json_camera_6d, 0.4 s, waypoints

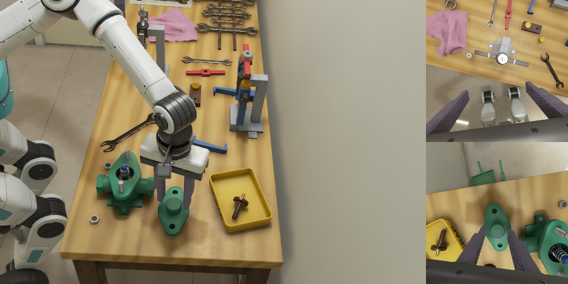R -85 124 988, -7 68 73, -95 -27 17, 49. L -260 -373 1179, -7 68 73, 37 70 -62, 128. Base. Camera 863, 7 -68 -73
{"right": {"position": [-0.085, 0.124, 0.988], "rotation": [-0.312, 0.679, -0.664, -0.948, -0.273, 0.165], "gripper": 0.049}, "left": {"position": [-0.260, -0.373, 1.179], "rotation": [0.928, -0.224, 0.298, 0.366, 0.698, -0.616], "gripper": 0.128}, "base": [0.000, 0.000, 0.000]}

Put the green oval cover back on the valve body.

{"right": {"position": [-0.088, 0.141, 1.005], "rotation": [-0.318, 0.678, -0.663, -0.945, -0.279, 0.169], "gripper": 0.049}, "left": {"position": [-0.260, -0.372, 1.179], "rotation": [0.928, -0.224, 0.298, 0.366, 0.698, -0.616], "gripper": 0.128}, "base": [0.000, 0.000, 0.000]}
